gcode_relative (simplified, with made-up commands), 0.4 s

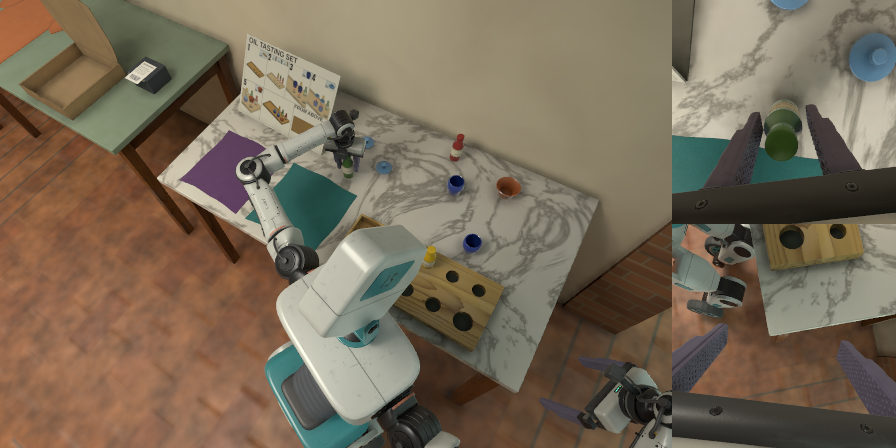R 399 -350 220, -4 42 -91, 100 9 0, 128. L 411 545 52, 11 9 -99, 64 -77 0, 51. Base. Camera -59 -219 1246, 22 43 -87, 83 -55 -6

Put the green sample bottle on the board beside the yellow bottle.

T2 G91 G1 X0.0 Y0.2 Z-0.6 A0.0 B0.0 C0.0 S11.2
